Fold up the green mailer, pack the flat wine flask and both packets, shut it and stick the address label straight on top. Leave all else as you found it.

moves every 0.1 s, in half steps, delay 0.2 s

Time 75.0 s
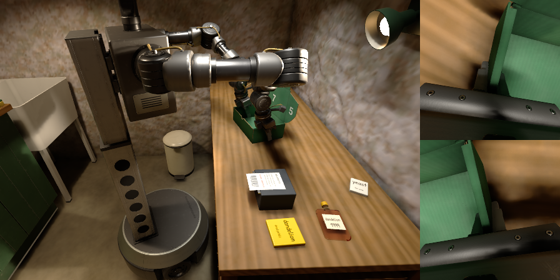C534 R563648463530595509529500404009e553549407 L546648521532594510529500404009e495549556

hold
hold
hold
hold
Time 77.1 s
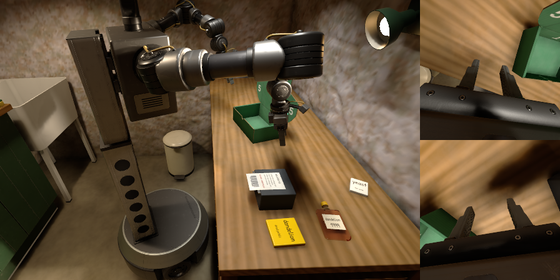C534 R568627426521598494463502407063e547534376 L522609554531595493528484405040e459523598

R537514367492568500508 L503500497501500502500
R535510368491568499500
R533508370489570497508e487512471
R534508372486568494500e493510483
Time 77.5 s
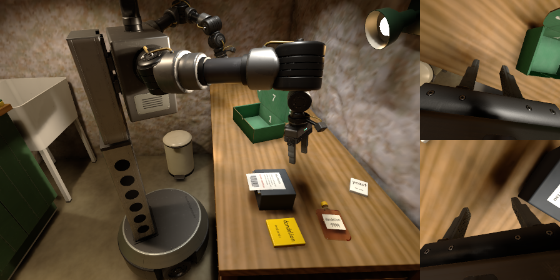C534 R576629400512598482424497435079e542536364 L520608557530595492528483406040e455523601

R538510371485568492508e498512492 L500502500
R537510369484568490500e498514494
R536508378484564490500
R522504422488540493500
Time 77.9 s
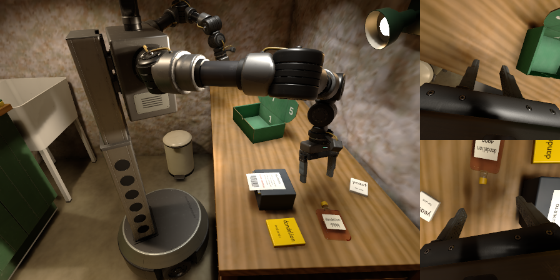C534 R582631374503595470403496477095e540539359 L520608557530595492528483406040e455523601

R510500470493516496500
R502498499
hold
L500500500
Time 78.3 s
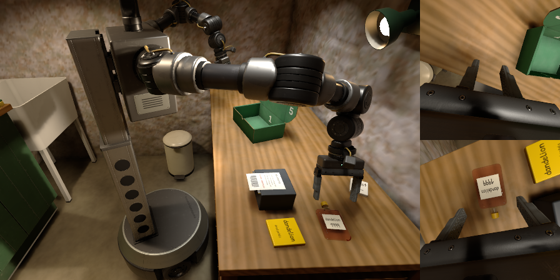C534 R587632357497593463400500508095e541541360 L520608557530595492528483406040e455523601

hold
hold
R500500500 L501500502
L501500502
